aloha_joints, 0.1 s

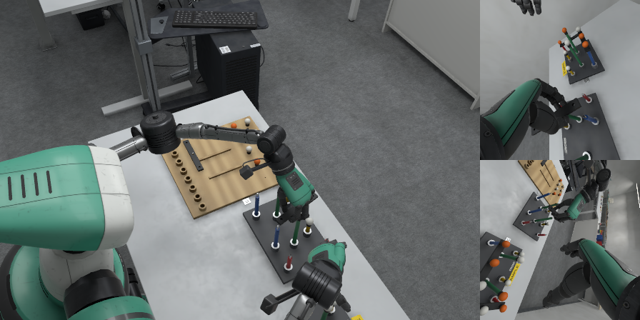R joints -2 114 39 103 121 -64 -57, 540 -309 328, 46 -27 -84, 31 94 -14, 96, tips 15 -12 123, 21 106 124, 4 106 125, -13 107 122, -28 104 102. L joints 100 17 -68 72 93 -74 -22, 593 -58 190, -1 0 -100, -26 97 0, 16, tips 15 -29 124, 24 -59 125, 6 -59 126, -10 -43 56, -22 -42 51. Torso joints 151. Base. Camera 180 -571 1211, 29 56 -78, 89 -45 1
[1.754, 0.290, -1.189, 1.251, 1.630, -1.294, -0.381, 0.16, 0.015, -0.029, 0.124, 0.024, -0.059, 0.125, 0.006, -0.059, 0.126, -0.010, -0.043, 0.056, -0.022, -0.042, 0.051, -0.026, 1.988, 0.684, 1.794, 2.113, -1.109, -0.993, 1.00, 0.015, -0.012, 0.123, 0.021, 0.106, 0.124, 0.004, 0.106, 0.125, -0.013, 0.107, 0.122, -0.028, 0.104, 0.102, 0.151, 0.000, 0.000, 0.000]

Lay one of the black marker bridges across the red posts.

[1.768, 0.138, -1.170, 1.054, 1.679, -1.345, -0.584, 0.01, 0.017, -0.041, 0.121, 0.023, -0.053, 0.123, 0.006, -0.053, 0.123, -0.011, -0.043, 0.056, -0.021, -0.041, 0.052, -0.025, 1.988, 0.685, 1.795, 2.114, -1.110, -0.993, 1.00, 0.015, -0.012, 0.123, 0.021, 0.106, 0.124, 0.004, 0.106, 0.125, -0.013, 0.107, 0.122, -0.028, 0.104, 0.102, 0.151, 0.000, 0.000, 0.000]
